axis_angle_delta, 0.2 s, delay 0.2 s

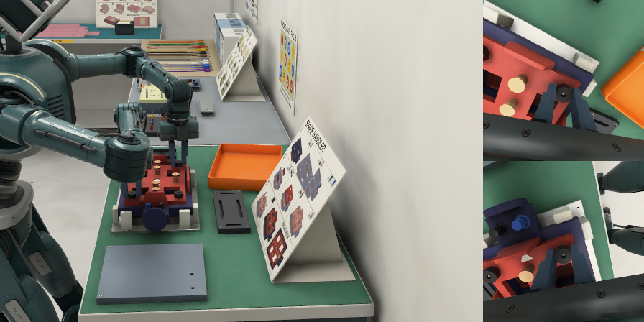R 308 -72 74, 1 0 -100, -100 10 -1, 22. L 428 156 75, -1 0 -100, 97 24 -1, 22. Base. Camera 427 -1732 763, 9 94 -34, 100 -9 2

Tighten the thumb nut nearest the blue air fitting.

right position: 0.0 0.0 0.0; rotation: 0.01 0.00 -1.00 48.6; gripper: 0.0
left position: 0.0 0.0 0.0; rotation: -0.01 0.00 -1.00 48.6; gripper: 0.0
base: 0.0 0.0 0.0
